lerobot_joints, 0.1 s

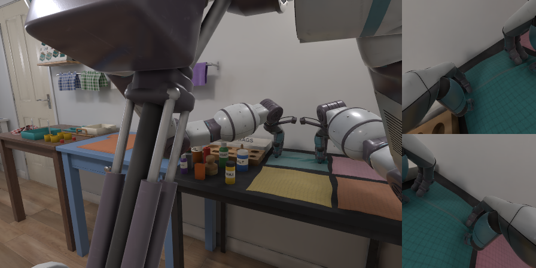R joints 54 23 -27 88 18 -73 25, 834 -201 799, 0 -1 -100, 100 0 0, 22, tips 22 41 151, 30 80 153, 6 86 154. L joints 63 13 -46 83 12 -76 44, 835 -15 800, 1 -1 -100, -100 0 -1, 23, tips 23 -41 151, 30 -79 153, 6 -89 154. Torso joints 481. Base. Camera -241 -165 1120, 86 46 -21, 47 -88 -1
{"right_j1.pos": 54.3, "right_j2.pos": 23.2, "right_j3.pos": -27.3, "right_j4.pos": 88.1, "right_j5.pos": 18.1, "right_j6.pos": -73.3, "right_j7.pos": 25.2, "right_grip.pos": 19, "right_thumb_x.pos": 22.1, "right_thumb_y.pos": 40.7, "right_thumb_z.pos": 150.8, "right_index_x.pos": 30.0, "right_index_y.pos": 80.3, "right_index_z.pos": 153.0, "right_middle_x.pos": 6.1, "right_middle_y.pos": 86.0, "right_middle_z.pos": 153.5, "left_j1.pos": 63.3, "left_j2.pos": 12.6, "left_j3.pos": -45.7, "left_j4.pos": 82.5, "left_j5.pos": 11.7, "left_j6.pos": -75.6, "left_j7.pos": 43.8, "left_grip.pos": 19, "left_thumb_x.pos": 22.6, "left_thumb_y.pos": -40.7, "left_thumb_z.pos": 151.0, "left_index_x.pos": 29.7, "left_index_y.pos": -79.4, "left_index_z.pos": 152.8, "left_middle_x.pos": 5.6, "left_middle_y.pos": -88.6, "left_middle_z.pos": 153.7, "t1.pos": 481.3, "forward.pos": 0.0, "left.pos": 0.0, "turn_left.pos": 0.0}

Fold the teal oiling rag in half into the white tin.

{"right_j1.pos": 54.2, "right_j2.pos": 23.2, "right_j3.pos": -27.3, "right_j4.pos": 88.0, "right_j5.pos": 18.0, "right_j6.pos": -73.1, "right_j7.pos": 25.2, "right_grip.pos": 1, "right_thumb_x.pos": 23.1, "right_thumb_y.pos": 53.8, "right_thumb_z.pos": 147.8, "right_index_x.pos": 29.0, "right_index_y.pos": 71.9, "right_index_z.pos": 150.2, "right_middle_x.pos": 6.1, "right_middle_y.pos": 79.0, "right_middle_z.pos": 152.5, "left_j1.pos": 63.1, "left_j2.pos": 12.6, "left_j3.pos": -45.7, "left_j4.pos": 82.4, "left_j5.pos": 11.9, "left_j6.pos": -75.7, "left_j7.pos": 43.7, "left_grip.pos": 2, "left_thumb_x.pos": 23.3, "left_thumb_y.pos": -52.5, "left_thumb_z.pos": 147.6, "left_index_x.pos": 29.5, "left_index_y.pos": -71.4, "left_index_z.pos": 150.7, "left_middle_x.pos": 5.6, "left_middle_y.pos": -79.7, "left_middle_z.pos": 151.9, "t1.pos": 481.1, "forward.pos": -0.1, "left.pos": 0.0, "turn_left.pos": 0.0}
